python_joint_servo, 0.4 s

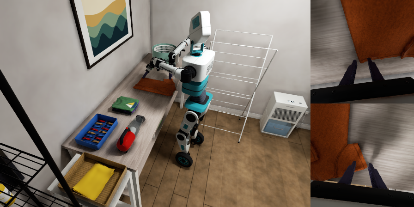R joints 106 44 -123 118 90 -65 60, 389 -194 35, 0 0 -100, 19 -98 0, 45. L joints 89 -16 -119 42 77 -61 80, 658 -57 37, 52 10 -85, -19 98 0, 39. Torso joints 402. Base. Camera -396 1466 1111, 40 -67 -62, -86 -51 0
right.servo_j([1.847, 0.768, -2.153, 2.059, 1.567, -1.138, 1.047])
right.gripper.move(0.045)
left.servo_j([1.549, -0.277, -2.071, 0.737, 1.346, -1.058, 1.398])
left.gripper.move(0.039)
torso.move(0.402)
base.move(0.000, 0.000, 0.000)

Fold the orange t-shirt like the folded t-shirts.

right.servo_j([1.835, 0.766, -2.157, 2.056, 1.554, -1.130, 1.051])
left.servo_j([1.539, -0.280, -2.073, 0.728, 1.341, -1.053, 1.396])
